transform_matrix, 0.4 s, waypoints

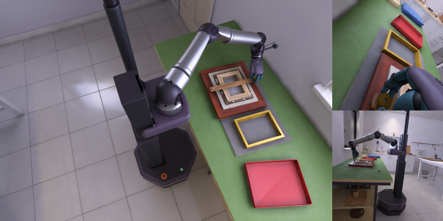R 649 68 915, 0 1 -100, -25 -97 -1, 22, tips 15 27 124, 24 65 125, 6 64 125, -10 40 61, -21 39 56. Base. Camera -83 -459 1989, 12 43 -90, 94 -35 -4
matrix: 0.969 -0.248 -0.002 0.649 -0.248 -0.969 0.006 0.068 -0.004 -0.006 -1.000 0.915; gripper: 0.022; thumb: 0.015 0.027 0.124; index: 0.024 0.065 0.125; middle: 0.006 0.064 0.125; ring: -0.010 0.040 0.061; little: -0.021 0.039 0.056
base: 0.000 0.000 0.000

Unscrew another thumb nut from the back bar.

matrix: 0.756 0.655 -0.005 0.649 0.655 -0.756 0.002 0.067 -0.002 -0.005 -1.000 0.916; gripper: 0.008; thumb: 0.017 0.044 0.119; index: 0.023 0.056 0.123; middle: 0.006 0.057 0.122; ring: -0.010 0.041 0.058; little: -0.021 0.040 0.053
